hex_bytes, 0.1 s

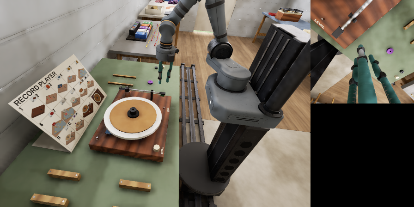R 74 512 811, 0 100 -1, -99 0 10, 42. Base. Camera 651, 4 66 75, 100 -6 0

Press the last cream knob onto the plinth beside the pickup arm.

6D581583C813804828ABE800800800
